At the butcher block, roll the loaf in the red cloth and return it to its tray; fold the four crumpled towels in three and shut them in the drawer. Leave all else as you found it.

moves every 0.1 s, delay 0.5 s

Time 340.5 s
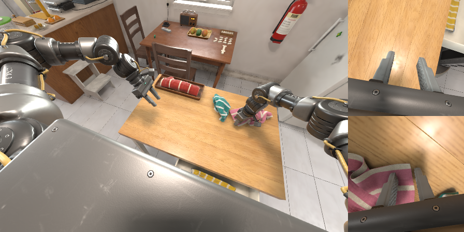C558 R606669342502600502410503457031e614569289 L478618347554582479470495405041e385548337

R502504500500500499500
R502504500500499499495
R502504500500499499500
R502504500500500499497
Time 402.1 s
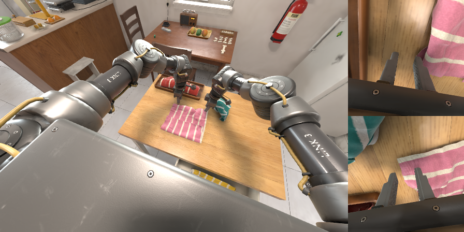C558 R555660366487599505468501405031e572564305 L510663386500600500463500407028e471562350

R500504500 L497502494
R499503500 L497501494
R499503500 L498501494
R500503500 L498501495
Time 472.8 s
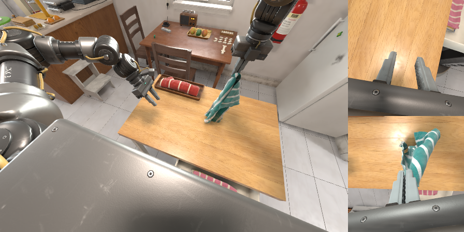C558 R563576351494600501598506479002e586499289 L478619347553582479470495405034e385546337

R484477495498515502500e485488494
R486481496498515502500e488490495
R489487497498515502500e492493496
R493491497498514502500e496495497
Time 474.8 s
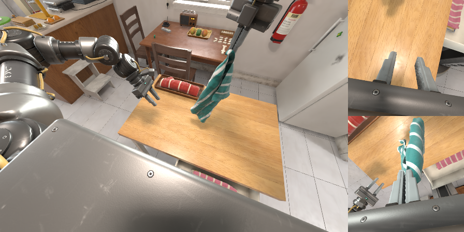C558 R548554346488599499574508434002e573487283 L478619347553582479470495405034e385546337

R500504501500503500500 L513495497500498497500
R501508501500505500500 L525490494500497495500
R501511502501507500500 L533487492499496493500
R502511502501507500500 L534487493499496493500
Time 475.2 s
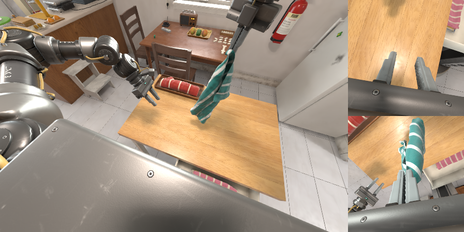C558 R548554346488599499574508434002e573487283 L478619347553582479470495405034e385546337

R502510502500507499500 L532487493500496492500
R501509501500507499500 L530488493500496492500
R500509502500507499500e504502500 L528488494500495492500
R500509502501506500500e506501499 L528488494499495493500
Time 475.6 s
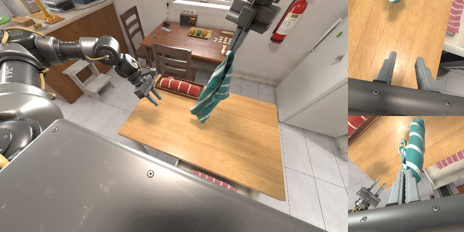C558 R548556347488599499572508431002e576489284 L484617346557580480472496404034e388547339

R501508501500506500500e505502500 L527489494499495493500
R502507501500507500500e505504502 L526490495499496493500
R501506501500507500500 L525490495500496492500
R500506501500507500500 L522491496500496492500
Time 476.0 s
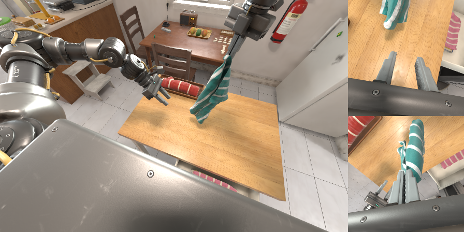C558 R549559348489599500566508425002e577490285 L494612343565574483476498403034e390549340

R500505501500506500500 L520491496500495492500
R500504501500507500500 L519491496500495492500
R501503500501507500500 L518492496500496493500e506505503
R501501500501506499500 L516493497499496493500
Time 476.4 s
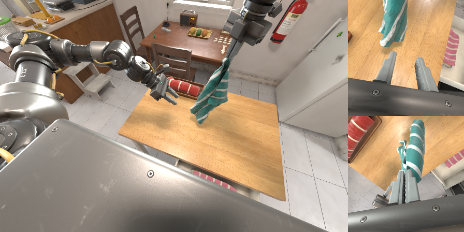C558 R549562348489599502559508420002e579491286 L505608341572568486482499402034e394550343

R501501500500504500500 L514494498499496493500
R500500500 L512494498500496492500
L509495498500496492500
L507495499500495492500
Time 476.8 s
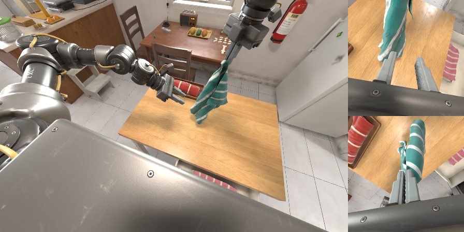C558 R549565349490599503552508415002e580493287 L513605340579560491488500401034e396554344

L506496499499495493500
L504497500499496493500
hold
L500500500500499498500
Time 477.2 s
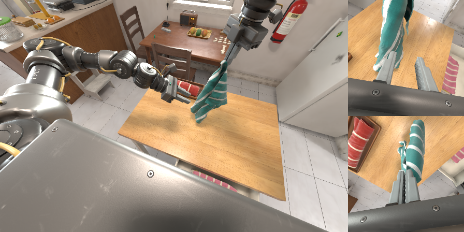C558 R549565349490599504547508412002e581493287 L519602339586551495494501400034e397557344

hold
hold
hold
hold
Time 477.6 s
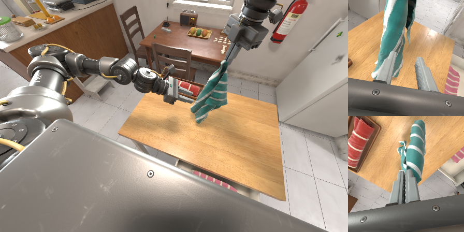C558 R549565349490599504547508412002e581493287 L521601338590544499499500400034e397561344

hold
hold
hold
hold
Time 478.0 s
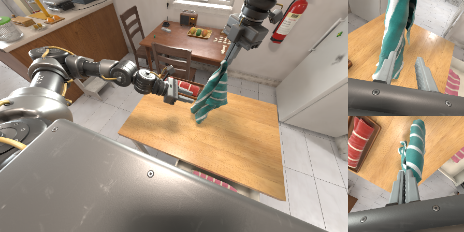C558 R549565349490599504547508412002e581493287 L521601338591542500500500400034e396562343

hold
L501499499
hold
L501499499
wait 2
L507502498498499500500
L514504497497498500500
L518506496496498500500
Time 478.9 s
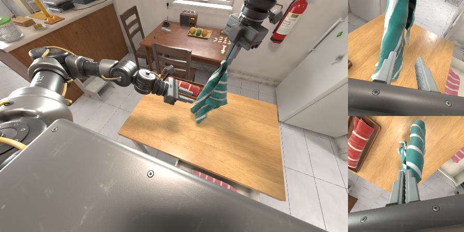C558 R549565349490599504547508412002e581493287 L521601338591542500500500400034e396562343

L517506497495498500500
L516505497495498500500
L514504497495497500497
L513504497495497500497
L512504498495498500500
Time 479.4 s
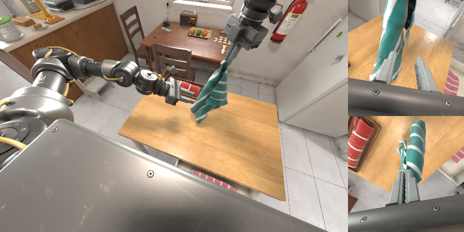C558 R549565349490599504547508412002e581493287 L524601338591542500501498400034e399563344

L510503499496498500500e511501504
L509503499496498500500e509499504
L507502498495498500500e508502502
L506501498495498500500e506502502
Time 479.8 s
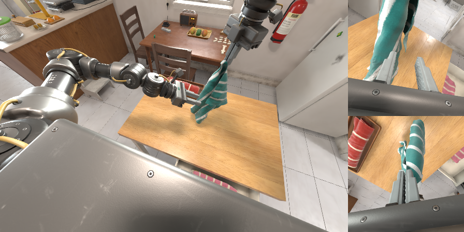C558 R549565349490599504547508412002e581493287 L530603337591542500504491400032e405565347

L504501498495498500500
L503500500496498500500
L501500500497498500500
hold
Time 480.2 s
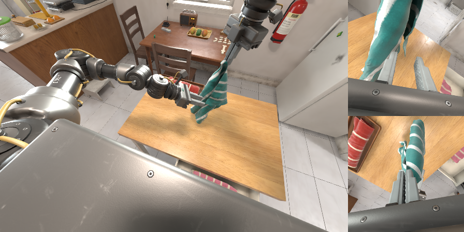C558 R549565349490599504547508412002e581493287 L534605336591542500507485401031e410566348

hold
L500500500
hold
hold
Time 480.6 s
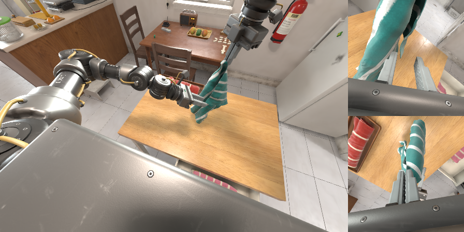C558 R549565349490599504547508412002e581493287 L536605335591543500510479403031e412567349

L504501500
L507503500
L509503500
L508503500
